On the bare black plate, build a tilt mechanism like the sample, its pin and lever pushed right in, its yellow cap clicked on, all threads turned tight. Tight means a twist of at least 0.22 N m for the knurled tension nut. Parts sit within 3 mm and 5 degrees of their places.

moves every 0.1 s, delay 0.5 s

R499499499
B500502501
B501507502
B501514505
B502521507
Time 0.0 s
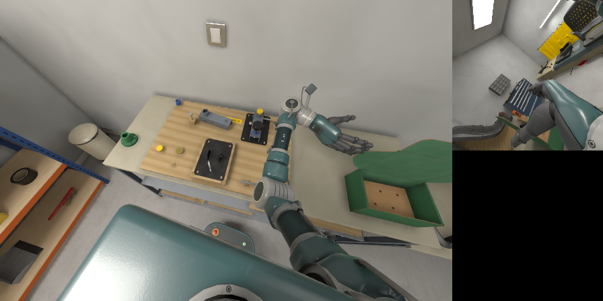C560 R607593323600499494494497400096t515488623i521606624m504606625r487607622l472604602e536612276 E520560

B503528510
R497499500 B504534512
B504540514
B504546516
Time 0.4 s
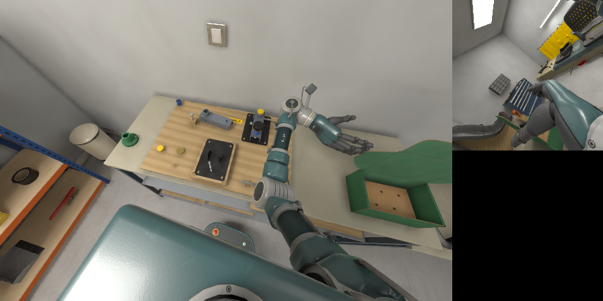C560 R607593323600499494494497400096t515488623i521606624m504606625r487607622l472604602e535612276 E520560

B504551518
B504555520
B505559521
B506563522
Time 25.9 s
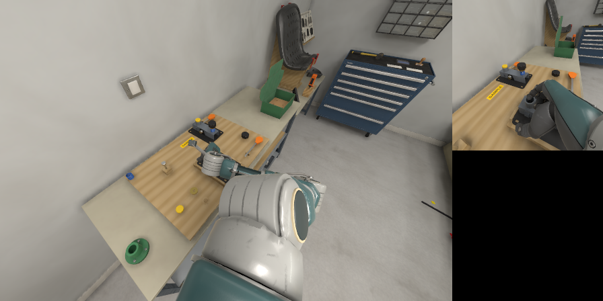C549 R467641368442574534547497588038t515511625i515582626m507544575r490540566l478539560e560615302 E432549

R464523496503496510500e475514489
R476522496502497507500
R486515497501498504500
R494507498501499502500
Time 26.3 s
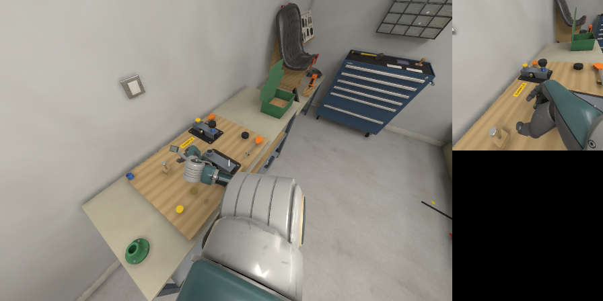C549 R440643365427560534541499591035t515512624i515581625m507544574r490540566l479539560e543624302 E432549

hold
hold
hold
hold
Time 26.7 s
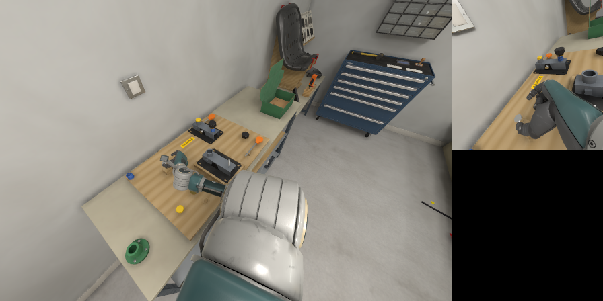C549 R428650364420551532537500593036t515512624i515582625m507544574r490540566l479539560e535629298 E432549

hold
hold
R502499499
hold
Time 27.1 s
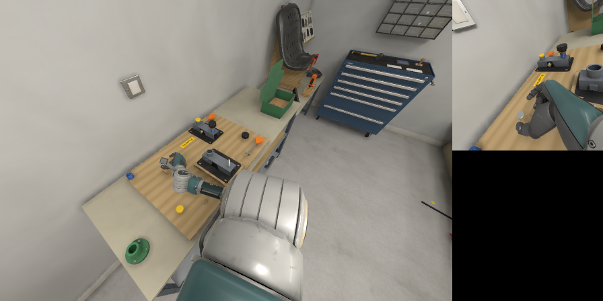C549 R427651364420550532537500593036t515512624i515582625m507544574r490540566l479539560e534629297 E432549

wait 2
R498502500t500505500i500496500
R495506501t500506500i500495500
R492510502500501501500i500495500
R490512503t500504500i500495500
R490513504t500503500i500495500
R491512503t500503500i500495500e489501503
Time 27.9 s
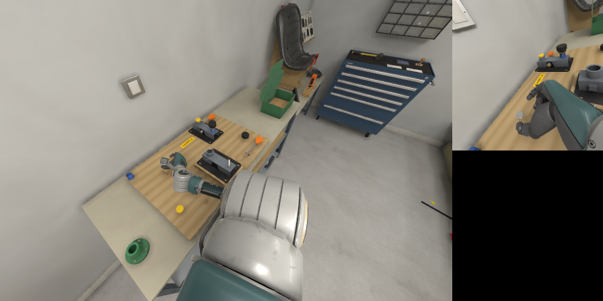C549 R427651364420550532537500593035t515512624i515582625m507544574r490540566l479539560e534629297 E432549

R494509502t500504500i500495500
R496506501t500504500i500495500
Rt500504500i500495500
Rt500504500i500495500
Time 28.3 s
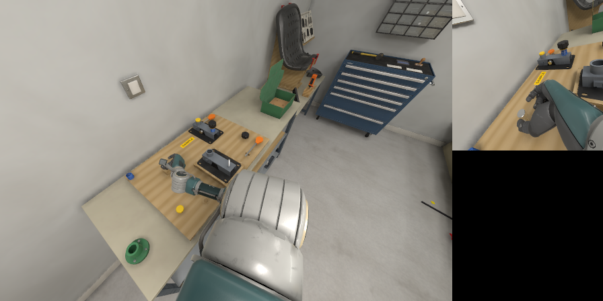C549 R423656366420550532537500593026t515519624i515575625m507544574r490540566l479539560e529631296 E432549

Rt500504500i500495500
Rt500504500i500495500
Rt499504500i500495500
Rt499505500i500494500
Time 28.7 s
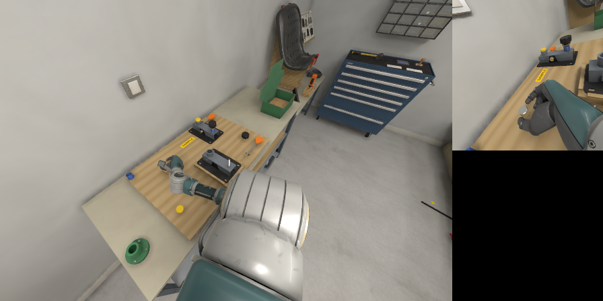C549 R420660367419550532537500593017t515524624i515568625m507544574r490540566l479539560e526631296 E432549

Rt500505498i501494498r500500499
Rt501511497i502489496m500500497r500500497l500500497
Rt502516495i503485494
Rm500500497r500500497
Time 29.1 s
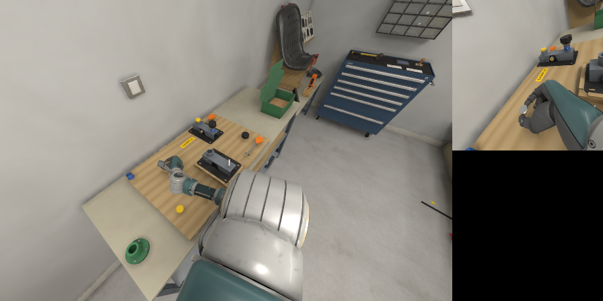C549 R421660367420550532537500593011t515527625i515563626m507544574r490540566l479539560e526631296 E432549

Rt502517495m500500497r500500497l501500498
Rm500500497l501501498
Ri502485495m500500497r500500497l501501498
Rm500500497l500500498
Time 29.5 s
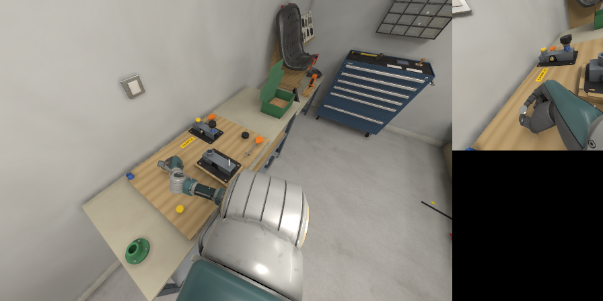C549 R421660367420550532537500593009t515528624i516561625m507544571r490540564l479539557e526631296 E432549

R501496499m500500497r500501497l500500498
R501492499
R500485499m500500497r500501498l500501498
R500480499
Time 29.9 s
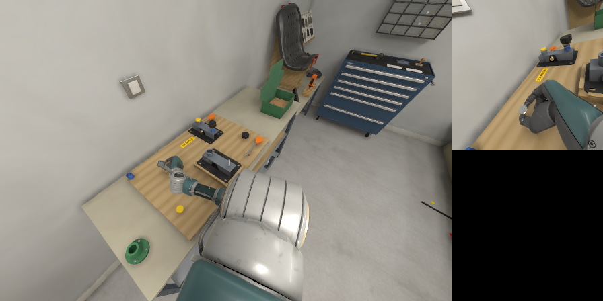C549 R421660367420550532537500593009t515529624i516561625m507544568r490540561l479540555e526631296 E432549

R500477499
R501478498m500501499r499501499l500501499e503496509
R501483499
R501489499
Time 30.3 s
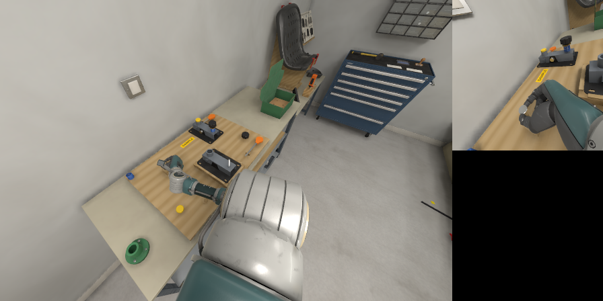C549 R421656367420550532537500593009t515529624i516561625m507544564r490541557l479541552e527631297 E432549

R500494499r500501499
hold
hold
hold
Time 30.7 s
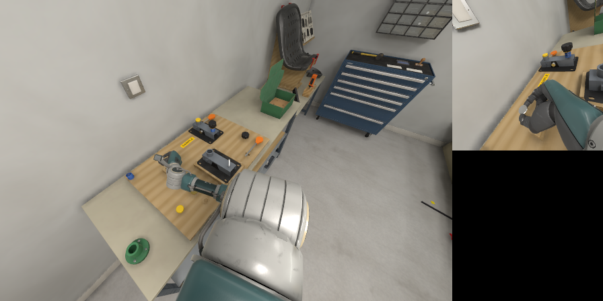C549 R421648367420550532538500593009t515529624i516561625m507545563r490542556l478542551e528629300 E432549

R504497498499498498500
R507495497499496494500
R513491496497492490500
R517488494496488486500
R522488493497486482500e529467538
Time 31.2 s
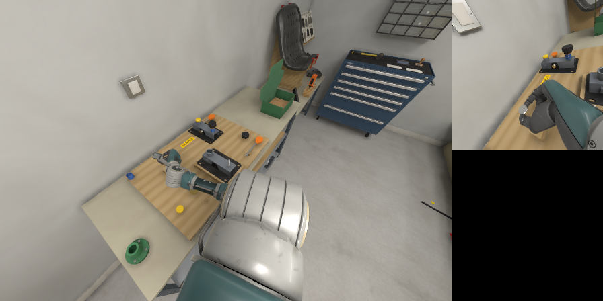C549 R421647367420550532537500593009t515529624i516561625m507545562r490543556l478542551e528629300 E432549

R523491491497485481500e528463539
R523494490498484480500e525461536
R523496490499485480500e521461532
R523496491500485480500
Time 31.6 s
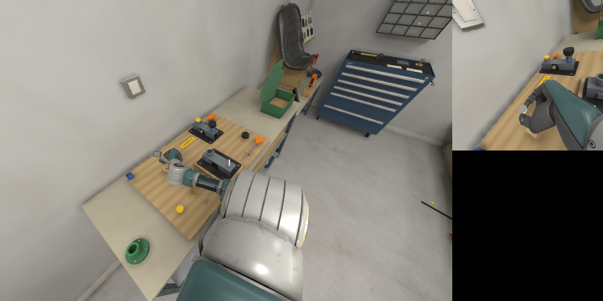C549 R426645366424562522527500596009t515529624i516561625m507545562r490543556l478542551e536623308 E432549

R523497491500485480500t503516496
R523497490501485481500
R523498490502485481500
R523498490504485481500
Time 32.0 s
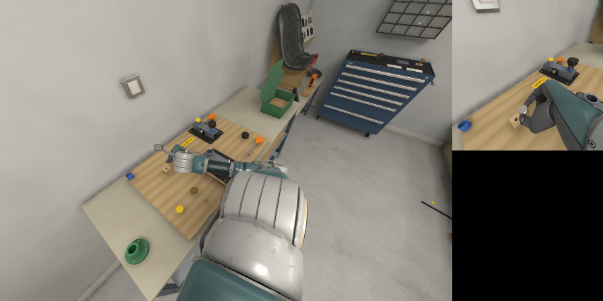C549 R435643362440579506507498600009t515529624i516561625m507545562r490543556l478542551e546608323 E432549

R523499489505485481500e503462518
R522500489506485481500
R521502489507486481500
R519506490508486482500
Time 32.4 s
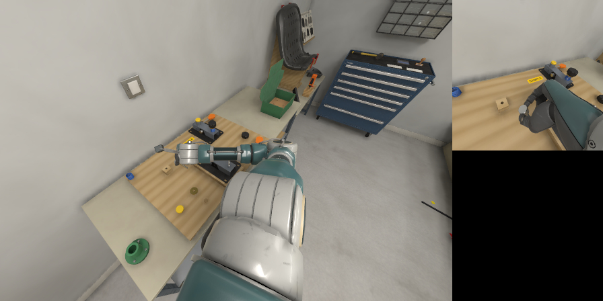C549 R446643358464593497485498599009t517529624i516561625m507545562r490543556l478542551e551592332 E432549

R517510491509485483500
R514514491510485483500
R513517492511486484500
R511521493512486485500
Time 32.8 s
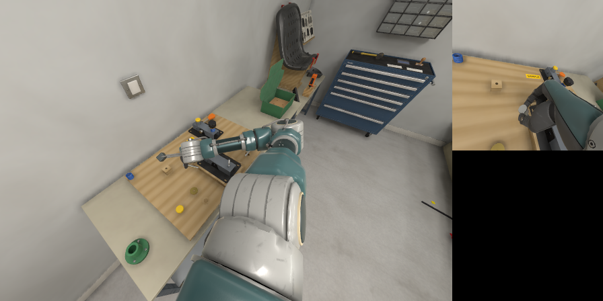C549 R456643354492600500463497593009t517529624i516561625m507545562r490543556l478542551e551578339 E432549

R510524493512486485500
R509525493512486485500
R509525494512486486500t500516495
R509523497510489489500
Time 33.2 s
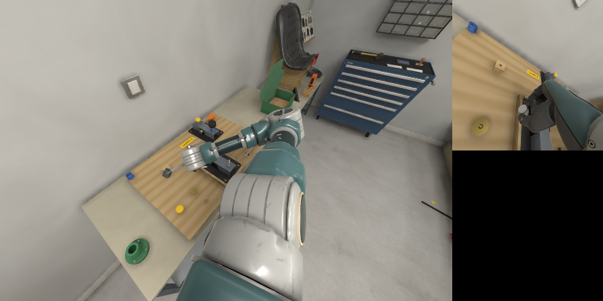C549 R465649351518597517441497581009t517529624i516561625m507545562r490543556l478542551e549577340 E432549

R508520500507492493500
R506513502504495497500
R505507503501498499500
R503503501
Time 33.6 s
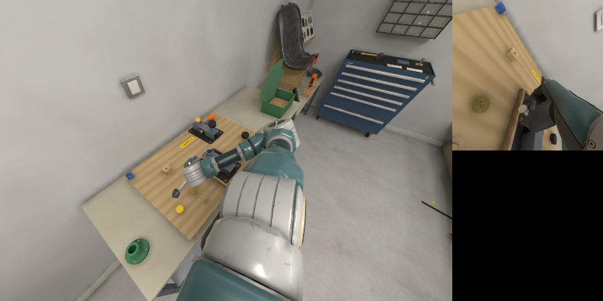C549 R469658350532588536427498568009t517529624i516561625m507545562r490543556l478542551e547587337 E432549

hold
hold
R500499499
hold
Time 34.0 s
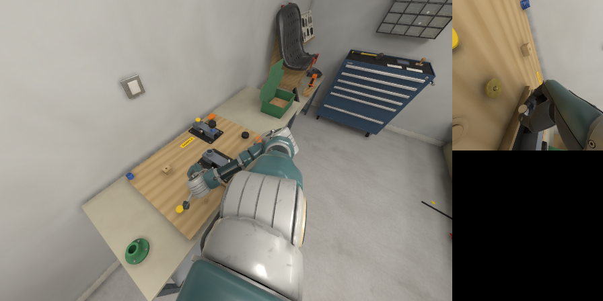C549 R472665351535581547420500560009t517529624i516561625m507545562r490543556l478542551e548590335 E432549

hold
R501498501501499500500
R501497502501498500500
R502497503500498499500
R502497502500498499500
R501498501501498500500t499516495
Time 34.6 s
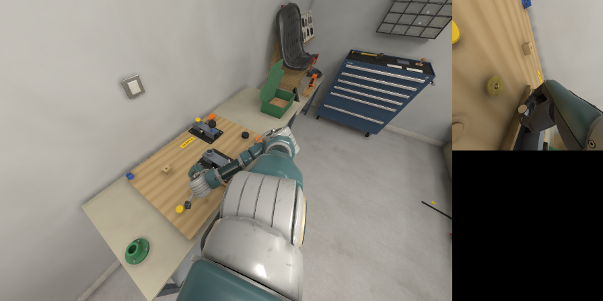C549 R472666351535581546420500560009t517529624i516561625m507545562r490543556l478542551e548590335 E432549

hold
R500499499500500500500
hold
hold
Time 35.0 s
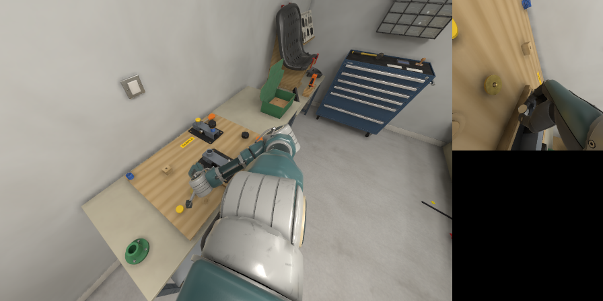C549 R473665353535581547419501558009t517529624i516561625m507545562r490543556l478542551e548587337 E432549

hold
R502500501500501501500
R503500502499503501500
R503500502
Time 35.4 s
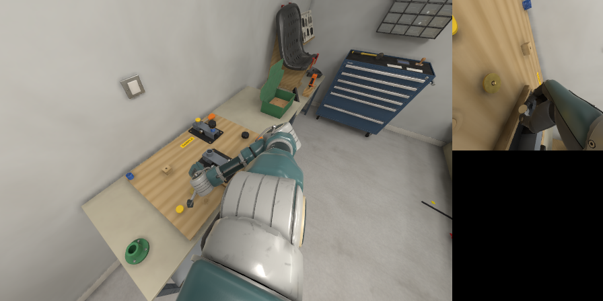C549 R473665353534581548418500557009t516529624i516561625m507545562r490543556l478542551e548587337 E432549

R502499502
hold
hold
hold
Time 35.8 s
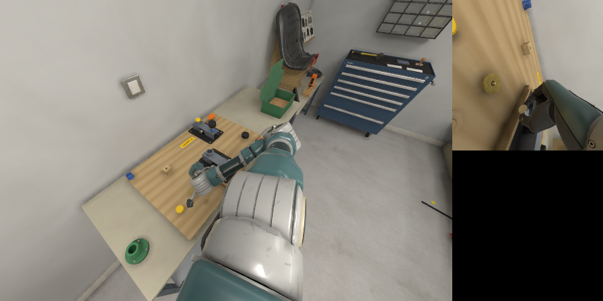C549 R473665354534581548419500558009t515529624i516561625m507545562r490543556l478542551e548586337 E432549

hold
hold
R502500501500499500500t502525491i504475489m500500501r500500501
R503500502t504535484i506466482
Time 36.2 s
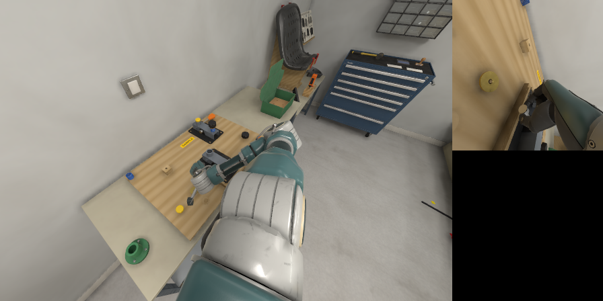C549 R474665355534582546420500559009t516529624i516561625m507545562r490543556l478542551e548585337 E432549

R506499506t504536483i507465481
R509499510500500500500t503536483r500501500
R511500513i507465481r500501499
R512500513m500500499
R512500513
R512500514
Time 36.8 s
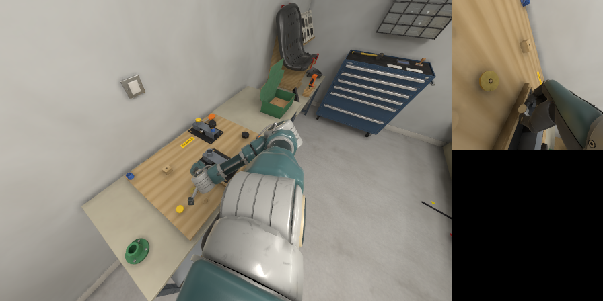C549 R475665356534582546419500559008t517530624i516561625m507545563r490542557l478542551e549583338 E432549

R512500513
R512500513
R511501511t500535484
R509500509
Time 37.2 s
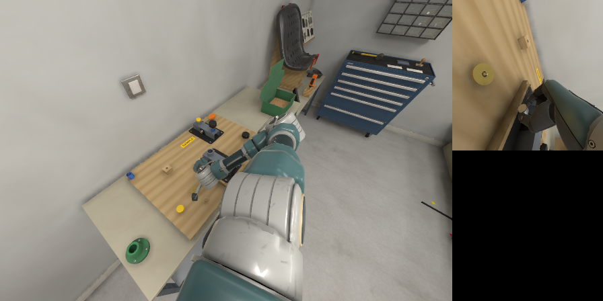C549 R478665360533582546419500558007t518531624i516561625m507545563r490543556l478542551e550577340 E432549

R507500505
hold
hold
hold
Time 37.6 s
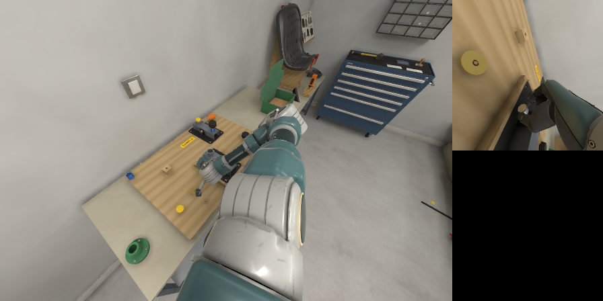C549 R481665364533582546419500558007t519531624i515561625m507545562r490543556l478542551e549572342 E432549

hold
R505501502t498535484i507464481
R507501503
R508500505
R508500507
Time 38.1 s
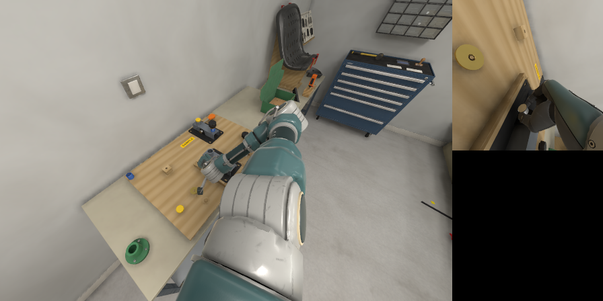C549 R482665365533582546419500558007t518531624i515561625m507545562r490543556l478542551e549571343 E432549

R507500507
R507501506
hold
hold
hold
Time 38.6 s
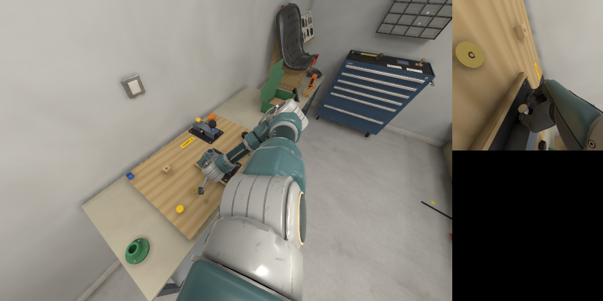C549 R483665366533582546419500558007t517531624i516561625m507545562r490543556l478542551e549569343 E432549

hold
hold
R502500500t500518494i503480493
R501499499t500501500i500499500
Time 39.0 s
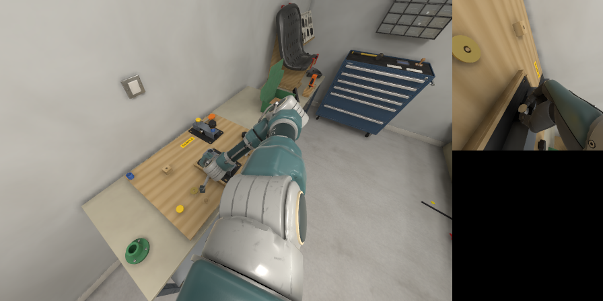C549 R484665368533582546419500558007t516531624i516561625m507545562r490543556l478542551e549567344 E432549

Rt500499500i500501500
R501499499t499499500i499501500
R498500496t500499499i500501499
R495500492t500498499i500502499
R493499489t500492500i500508500m500499504r500498503l500499503
R494499488t499492501i499509500m500498507r500497504
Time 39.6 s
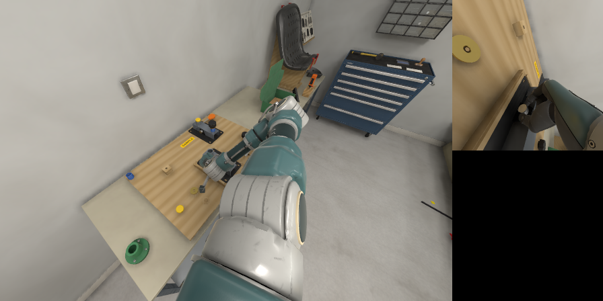C549 R484665367533582546419500559010t517529624i517563626m507545562r490543556l478542551e548568343 E432549

R500501488503501500500t499495501i499506500m499499508r500498507l501498506
R506502488506501501500t499499500i499502500m499500506l500499503
R511503488509501501500m500500505r500500504l500500503
R513503490509502501500m500500502l500500502
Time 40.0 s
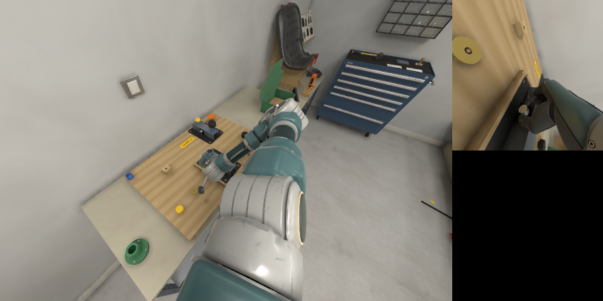C549 R482665365534582546419500559013t516527624i516565625m507545563r490543556l478542551e549571342 E432549

R511502497i500499500m500500502r500500502
R508500504
R506499507501500500500r500500501l501500501
R507500509
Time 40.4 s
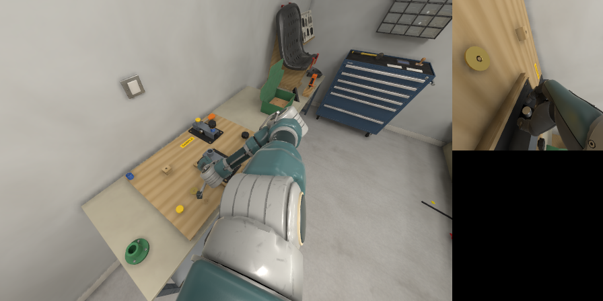C549 R484665361534578552420495560022t515521624i515573626m506543572r490540564l478540557e551577339 E432549

R508501509l500499501
R508500508i498500500l500499501
R507500508
hold
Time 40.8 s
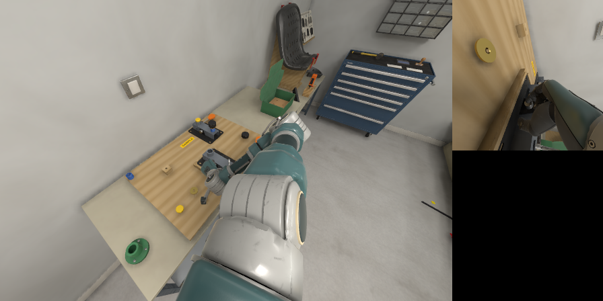C549 R487666361533577555420492560022t515521624i516573626m506543574r490540565l478540558e552577339 E432549

Ri497501500
hold
Ri496502500
R507501507
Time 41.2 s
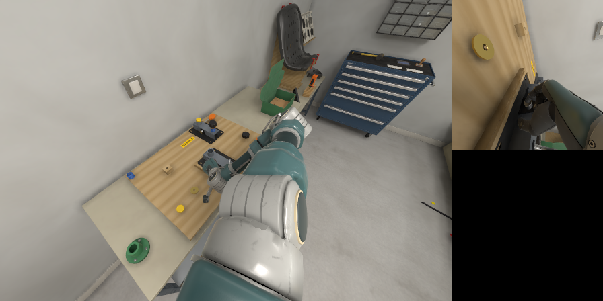C549 R488665362532577555420491559021t515521624i517572625m506543574r490540566l479539560e552574341 E432549

R506501506t500496500i495506500
R503499503501501499500t500491500i494513500
R500497499500501500500t500488500i493518499
R498494497i493519499
R497491494501501500500i494517498
R494487486500501500500i500503500
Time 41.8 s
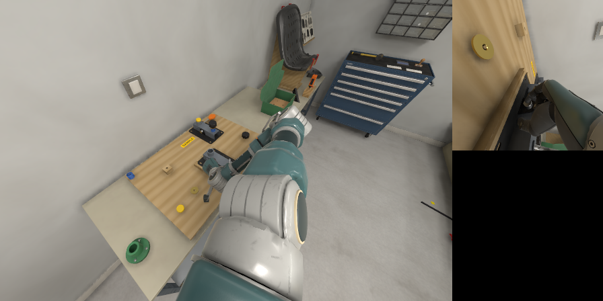C549 R488665363532577555419491559022t515521624i517572625m506543574r490540566l479539560e553574341 E432549

R488483480499502501500i503494501
R474485484495505505500e495510499
R461490493491508508500i502495500e493521496
R451496500488510511500i501498500
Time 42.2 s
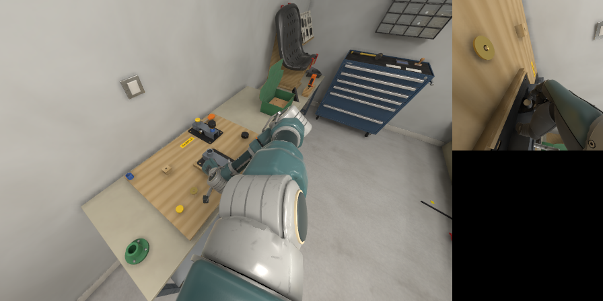C549 R487664361532577555419491559043t515509624i512590625m506543574r490540566l479539560e551574340 E432549

R446499503486511513500
R443500505486511514500
R443500504487511515500
R444500504488512516500
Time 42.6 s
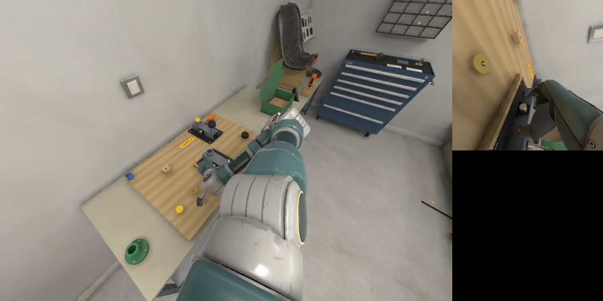C549 R479659355531581550423491563042t515508624i514587625m506543574r490540566l479539560e550579339 E432549

R445500504488512516500
R446501504488511516500e463526489
R446501503489510516500e462522489
R446501503491511517500e462521486
